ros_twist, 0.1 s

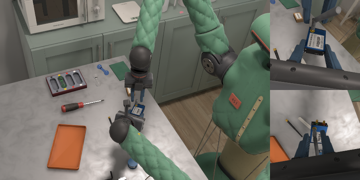R 529 -269 149, 6 9 -99, -82 57 0, 27. L 560 -231 103, -70 -51 -50, -58 81 -1, 45. Camera 1140 473 1164, -44 -55 -71, -81 58 6

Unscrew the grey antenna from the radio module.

right_twist: {linear: {x: 0.001, y: 0.003, z: -0.047}, angular: {x: 0.00, y: 0.00, z: 0.00}}
right_gripper: {position: 0.018}
left_twist: {linear: {x: 0.000, y: 0.000, z: 0.000}, angular: {x: 0.00, y: 0.00, z: 0.00}}
left_gripper: {position: 0.035}
